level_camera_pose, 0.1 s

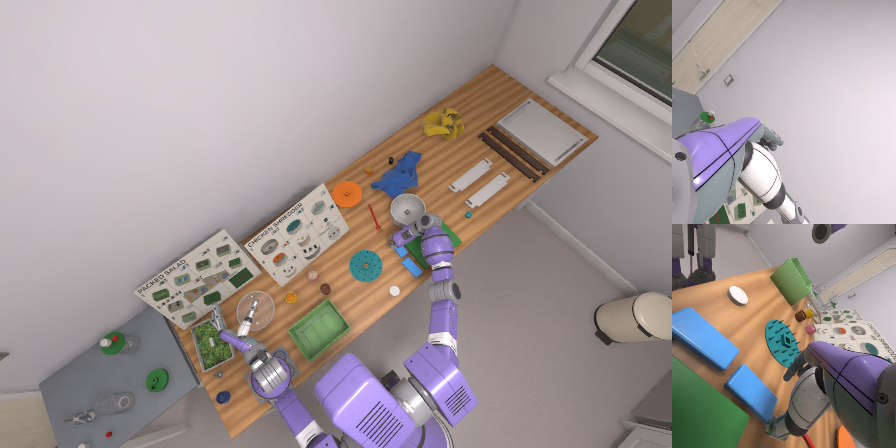R 153 1413 510, -18 94 29, -85 0 -53, 38, tips 15 10 125, 15 83 125, 6 43 74, -10 40 66. L -377 936 155, -9 12 99, 100 3 9, 96, tips 15 12 123, 21 -106 124, 4 -106 125, -13 -107 122. Base. Camera 1471, -8 92 39, 100 9 0
R538853377482594529415500447038t500500500i500500500m500500500r500500500 L406734289491512599600503509096t500500500i500500500m500500500r500500500 B500500500

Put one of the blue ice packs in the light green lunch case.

R538857378482594529415500447038r500500499
